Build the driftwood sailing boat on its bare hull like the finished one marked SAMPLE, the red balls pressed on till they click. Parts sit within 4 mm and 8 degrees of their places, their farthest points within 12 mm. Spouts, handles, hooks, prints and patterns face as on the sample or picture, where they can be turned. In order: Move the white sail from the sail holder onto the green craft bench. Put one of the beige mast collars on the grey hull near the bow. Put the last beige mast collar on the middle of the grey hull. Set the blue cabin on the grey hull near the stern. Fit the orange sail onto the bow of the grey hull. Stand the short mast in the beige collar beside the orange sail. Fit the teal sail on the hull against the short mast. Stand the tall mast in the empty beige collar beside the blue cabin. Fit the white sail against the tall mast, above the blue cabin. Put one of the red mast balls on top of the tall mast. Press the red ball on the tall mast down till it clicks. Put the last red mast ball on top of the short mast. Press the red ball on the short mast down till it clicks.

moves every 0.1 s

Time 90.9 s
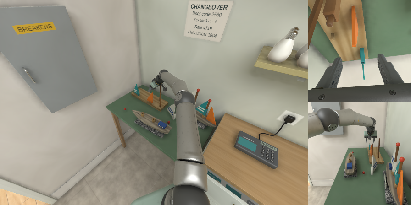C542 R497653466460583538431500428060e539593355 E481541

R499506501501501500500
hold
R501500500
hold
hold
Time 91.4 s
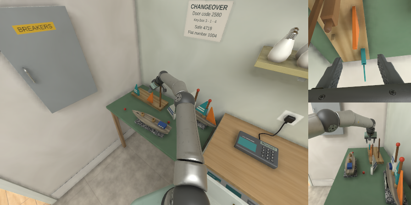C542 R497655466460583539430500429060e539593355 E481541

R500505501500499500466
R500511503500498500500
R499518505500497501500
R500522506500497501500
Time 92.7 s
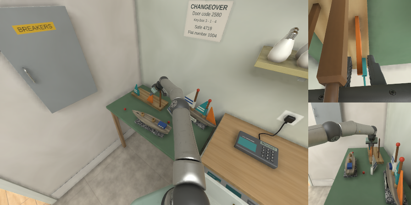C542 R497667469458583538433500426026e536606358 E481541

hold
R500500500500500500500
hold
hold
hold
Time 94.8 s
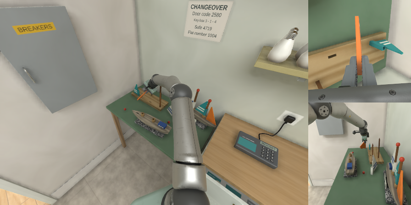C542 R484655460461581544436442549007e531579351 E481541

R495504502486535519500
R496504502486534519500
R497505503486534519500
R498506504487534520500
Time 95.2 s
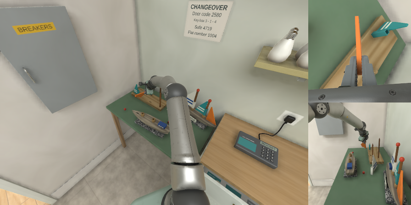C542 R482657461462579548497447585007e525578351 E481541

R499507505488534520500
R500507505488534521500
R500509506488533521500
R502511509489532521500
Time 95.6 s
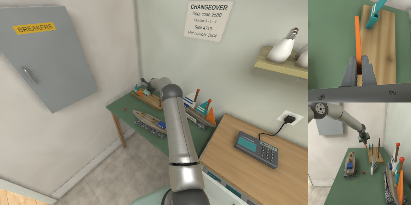C542 R482660463463577553555472579007e521580351 E481541

R501514512490530520500
R501516514492526517500
R500513513495516511500
R500509509498507505500
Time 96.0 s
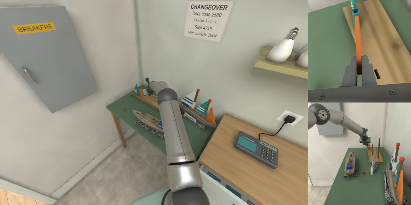C542 R482667469465575557584498554007e517587353 E481541

R500505504
hold
hold
hold
R499500500
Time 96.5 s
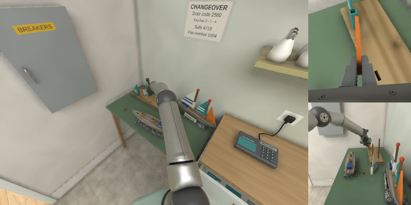C542 R482668470465574557585500553007e517589354 E481541

R498501502
R497501503
R497501503
R497501503
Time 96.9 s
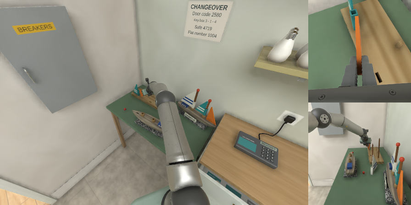C542 R481668471465574557585500553007e516591354 E481541

R497502503
R497502503
R498501502
R498500502
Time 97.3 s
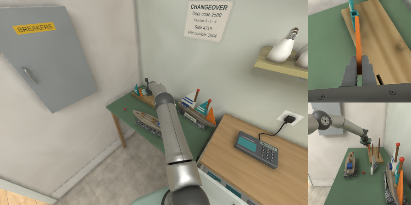C542 R480669472465574557585500553007e515594355 E481541

R498499502
R497500502
R496500502
R500500500500500500500
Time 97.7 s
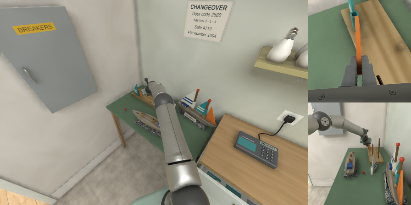C541 R479669473465575557585499553007e514595355 E481541

R500501500
hold
hold
hold
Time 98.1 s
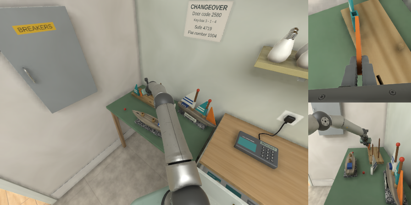C542 R480669472465575557585499553007e514594355 E481541

hold
R501496499502500502500
R503491499505499504500
R506483499508498505500
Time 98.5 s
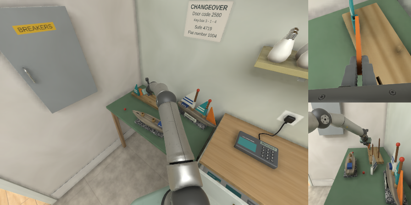C542 R481666472462570560585500553007e517591355 E481541

R506478500510497507500
R504477502511497508500
R503480504510497507500
R498487507507498504500
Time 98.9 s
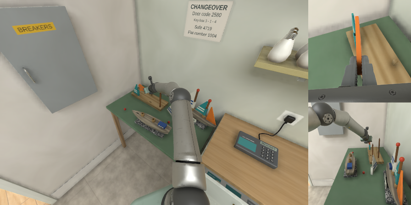C542 R482658473454558568583500556007e533587354 E481541

R493495509503499502500
R490501510501500501500
R492502508
R494501506
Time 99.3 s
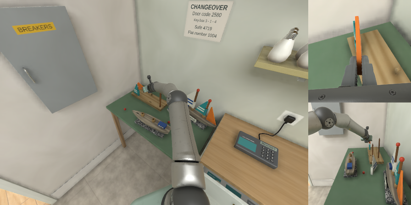C542 R479657477452555569582500557007e530591355 E481541

R495501504
R496500501
R497500497
R497500496
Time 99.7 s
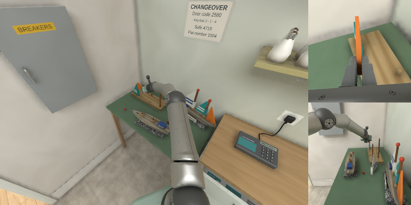C542 R477657477452555569582500557007e528592356 E481541

R497500497
R497499497
R498500497
R498500498
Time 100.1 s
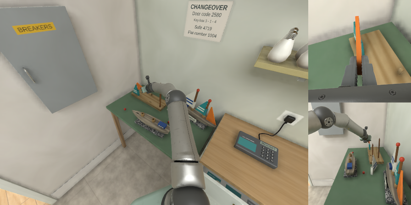C542 R476657476453554570583499556007e528590355 E481541

hold
R500500500
R501500501
R503500503
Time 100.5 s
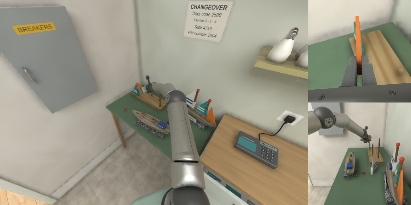C542 R476657476453555569582500557007e528591355 E481541

R504500503
R506501500
R506500496
R503499494
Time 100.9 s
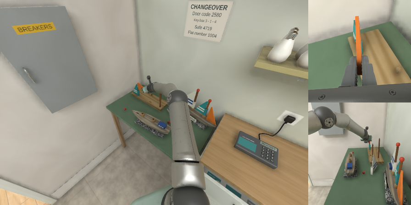C542 R479657476452555569582500557007e530590355 E481541

R500500494
hold
R500499499
hold
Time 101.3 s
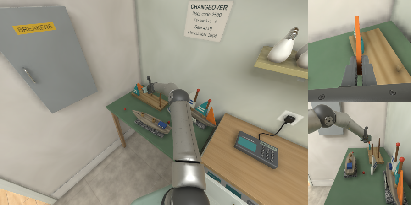C542 R478657474452555569582500557007e532589355 E481541

hold
hold
R500501501
R500501502
R499499503
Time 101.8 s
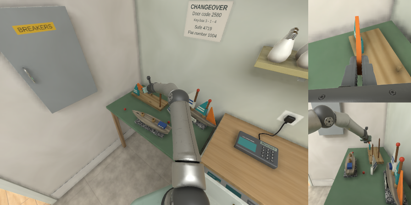C542 R478657475452555569582500557007e531589355 E481541

R498497502
R497497502
R497497502
R498498502
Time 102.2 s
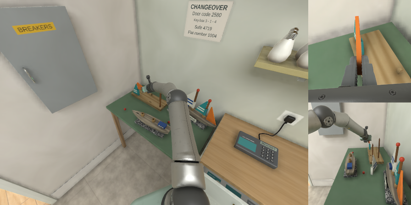C542 R477656476452555569582500557007e529589355 E481541

R498498502
R498498502
R497498502
R496498502
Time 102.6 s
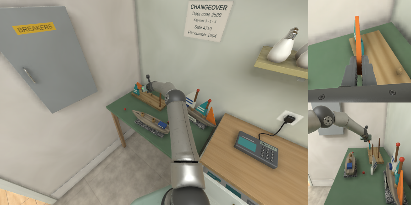C541 R477655476453555569582500557007e527590355 E481541

R496498503
R495498504
R494498505
R499502500
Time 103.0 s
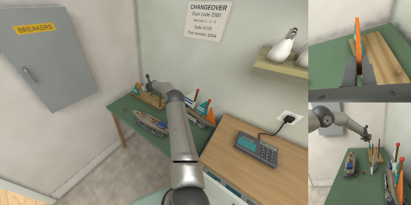C541 R476654477453555569583499556007e526589355 E481541

hold
hold
hold
hold
hold
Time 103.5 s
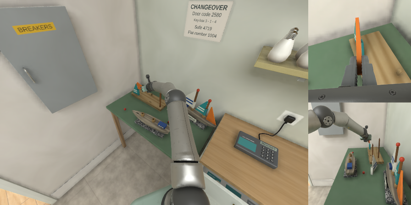C542 R477655476453555569582500557007e528589355 E481541

R500500500
R502500498
R505500495
R507499493
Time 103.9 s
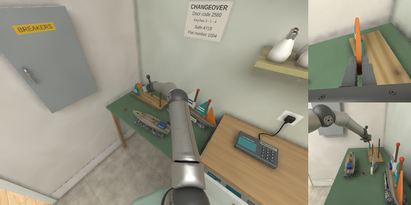C542 R478655475452555569582500557007e530588355 E481541

R505499495
hold
hold
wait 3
R501500500
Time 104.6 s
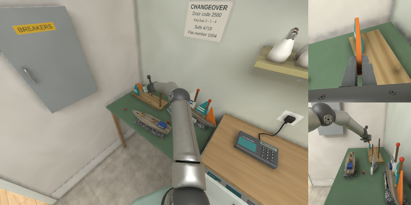C542 R479655474452555569582500557007e532587354 E481541

hold
hold
hold
R503502496501499499500
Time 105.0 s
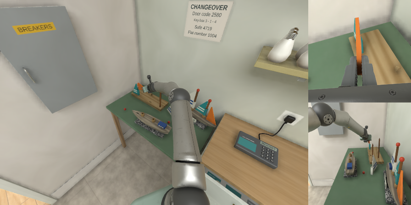C542 R479655474452555569582499557007e532587354 E481541

R507503492502498496500
R508503491506495490500
R506503492510493483500
R504504496511491478500
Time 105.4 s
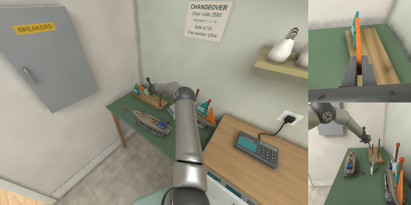C542 R482657470457556571575477562007e536584353 E481541

R502503500511490476500
R500502502510489476500
R500502502510489476500
R499501504510489475500
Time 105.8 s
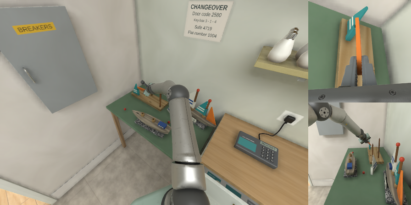C542 R483658471465558574552447567007e529581352 E481541

R498501504509489474500
R497500504508489474500
R498501504507488474500
R498502504506488474500
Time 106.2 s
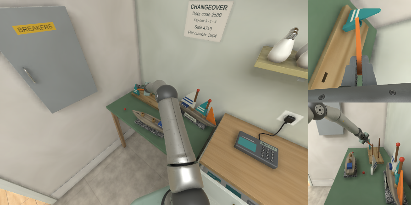C542 R482658473477561576507424564007e516580351 E481541

R498502504505488474500
R497503504504487474500
R497503504504487474500
R496505504503487474500
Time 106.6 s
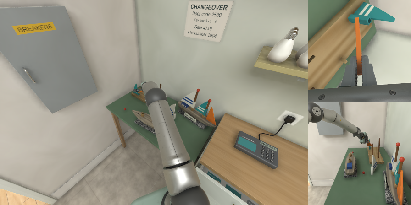C542 R480659475487564576464426556007e504583349 E481541

R495509504502488476500
R496515507501492483500
R496519509500496491500
R495517508500498496500
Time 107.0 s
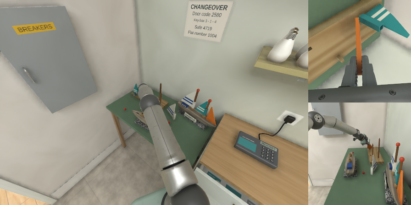C542 R478666478493565575442436550007e498593350 E481541

R496513506
R496509504
R498506503
R499502501
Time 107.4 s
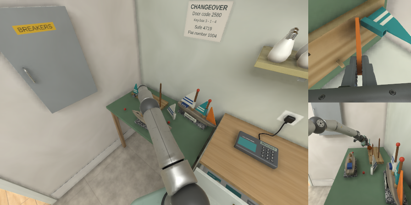C542 R477670480493565576442436550007e497600352 E481541

hold
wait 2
R499501501
hold
R499501501
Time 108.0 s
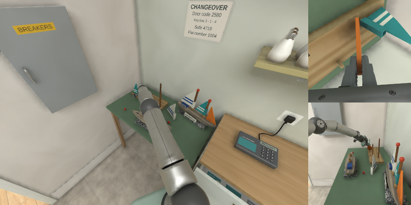C542 R477670480493565576442436550007e497601352 E481541

R498501502
R497501502
R498501502
R498501501
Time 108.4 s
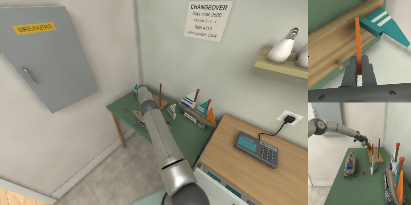C541 R476670481493565576442436550007e497603352 E481541

R498501502
R497500502
R497500502
R498499502
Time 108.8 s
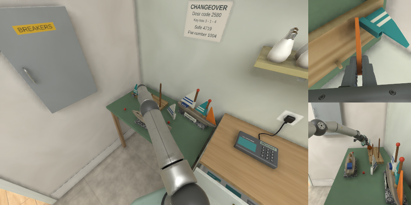C541 R475669481494566575441437551007e497604353 E481541

R498497502
R498496501
R498494501
R498494501
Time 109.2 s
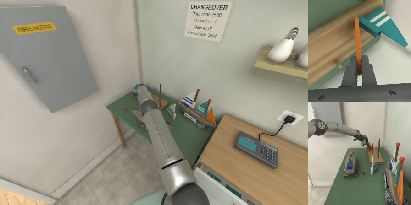C542 R475668481494566575441437551007e497603352 E481541

R498495501
R499496501
R499496501
hold
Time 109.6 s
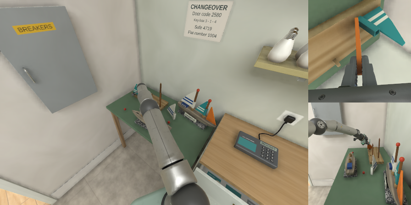C542 R475667481494566575441437551007e497602352 E481541

hold
hold
hold
R503498498
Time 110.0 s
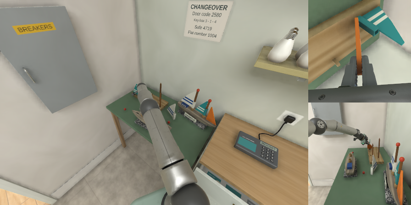C542 R475666481494566575441437551007e497602352 E481541

R507495493
R510489488500501502500
R510484487499502504500
R507486490498506512500
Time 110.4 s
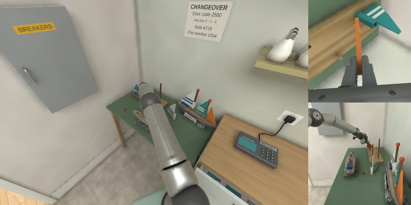C542 R479661476492565575447433552007e498590350 E481541

R505491493498511521500
R504496496496513525500
R503498497495513526500
R503499498494514527500
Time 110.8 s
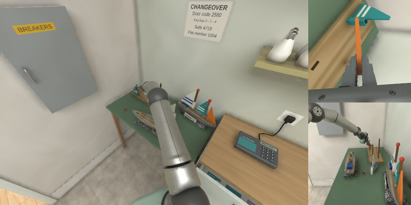C542 R481659474482565574487424563007e506583350 E481541

R503499497493514527500
R503500497492513526500
R503501497492513526500
R503501496491514525500
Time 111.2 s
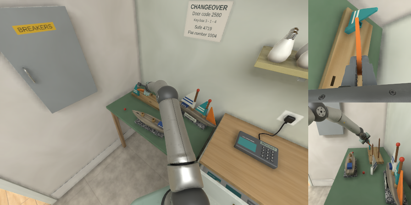C542 R482659473471564571531436570007e517582352 E481541

R503501496489514525500
R503501496488513525500e523503503
R503501496488513525500
R503500496487513524500
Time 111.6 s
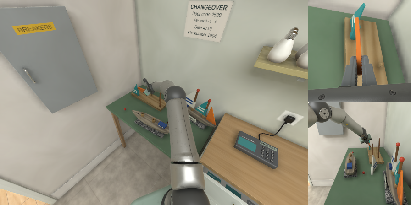C542 R483660471462564567562463569007e526583353 E481541

R501501497487512522500
R500500500488511519500
R498498503490509516500
R493497507494505509500
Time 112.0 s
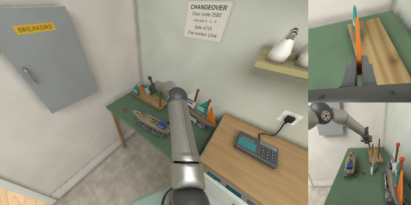C542 R483659471453563562580499560007e528585354 E481541

R491498511
R491499510
R494499507
R497499503
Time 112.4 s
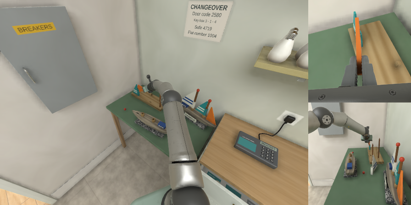C542 R480659475453563562580500560007e523590355 E481541

hold
hold
hold
R499500502
R498500504
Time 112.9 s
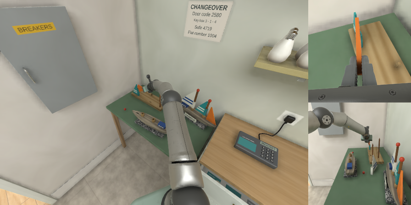C542 R479659475454563562580500560007e522591355 E481541

R497499503
R497498502
R497497502
R497498503
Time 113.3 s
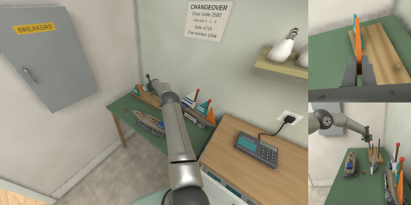C542 R478658477454563562580500560007e521593355 E481541

R497498503
R497498502
R497499502
R496499503
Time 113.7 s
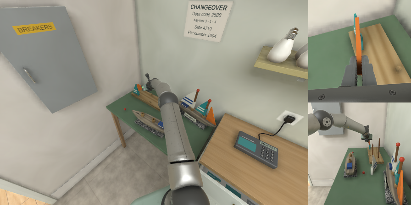C541 R477657477454564562580500560007e519594356 E481541

R495499504
R494500504
R494501504
hold
